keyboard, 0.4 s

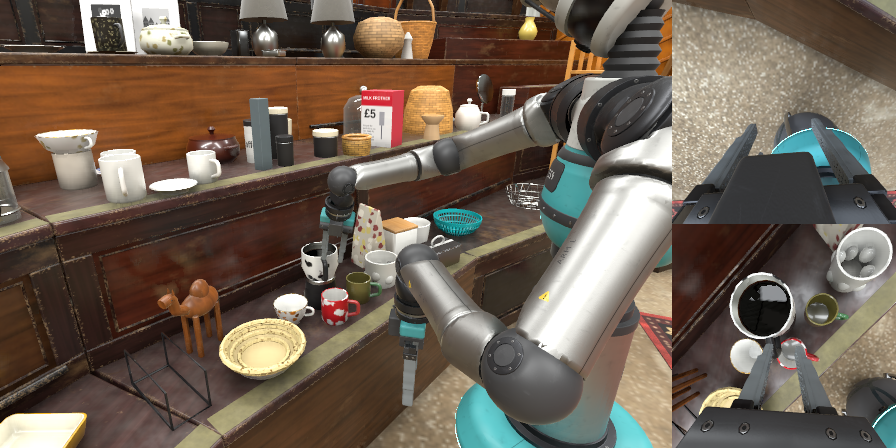R -14 453 966, -12 95 28, 98 15 -9, 32. L 127 521 587, 0 100 0, 25 0 97, 80. Camera 631, 0 35 94, 100 1 0

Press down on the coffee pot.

R> a10 f19 s20 i23 q11 l5
